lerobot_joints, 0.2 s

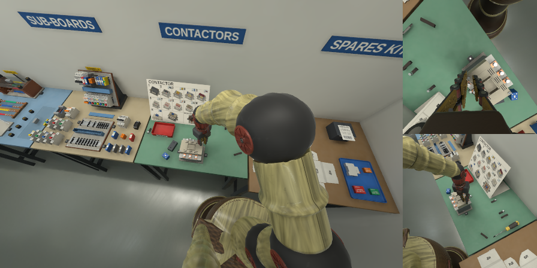R joints -48 9 37 98 0 35 158, 369 378 147, 0 0 -100, -94 33 0, 15. Torso joints 261. Camera 34 224 933, 43 20 -88, 43 -90 0
{"j1.pos": -48.2, "j2.pos": 9.4, "j3.pos": 36.5, "j4.pos": 98.2, "j5.pos": -0.1, "j6.pos": 35.5, "j7.pos": 157.7, "grip.pos": 11, "t1.pos": 260.8}

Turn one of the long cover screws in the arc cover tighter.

{"j1.pos": -49.8, "j2.pos": 9.4, "j3.pos": 36.2, "j4.pos": 97.9, "j5.pos": -0.1, "j6.pos": 36.2, "j7.pos": 140.3, "grip.pos": 11, "t1.pos": 260.8}
